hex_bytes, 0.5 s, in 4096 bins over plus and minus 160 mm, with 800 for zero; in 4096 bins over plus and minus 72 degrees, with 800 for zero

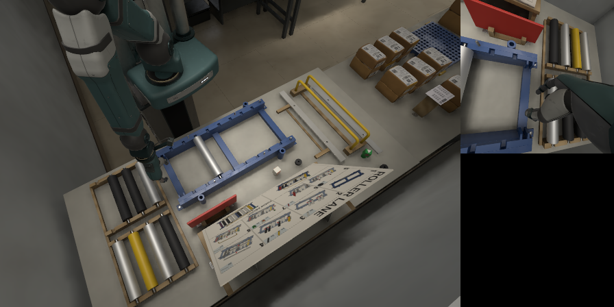R -274 794 339, 5 85 52, -9 52 -85, 18, tips 20 36 125, 22 97 125, 5 40 64. Base. Camera 902, -3 90 44, 100 3 0

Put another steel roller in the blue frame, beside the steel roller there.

6028E37A5791A30AF5D08800800800800800800800800800800800800
